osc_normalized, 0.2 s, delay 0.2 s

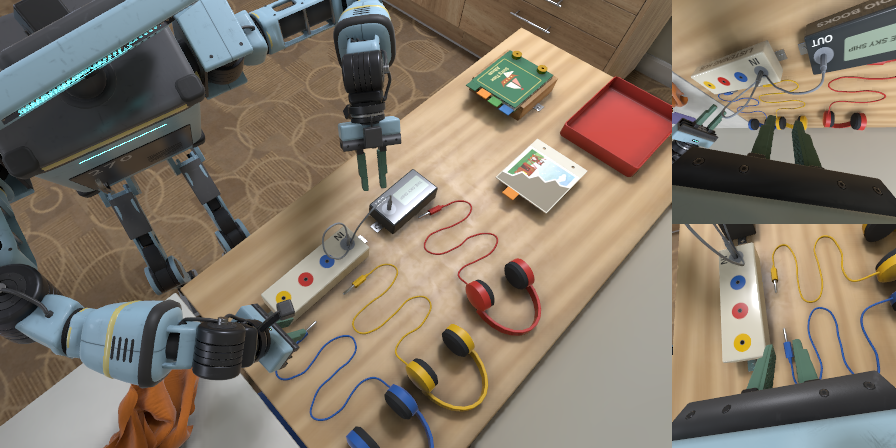R 608 99 83, -11 56 -82, 98 21 1, 25. L 473 374 179, 58 -26 -77, 40 92 -1, 25. Base. Camera 874 49 902, -43 25 -86, 54 84 -3

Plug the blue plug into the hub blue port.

[0.001, 0.002, -0.003, 0.000, 0.000, 0.000, 0.54, 0.001, 0.007, 0.009, 0.001, 0.018, 0.013, 0.55, 0.000, 0.000, 0.000]
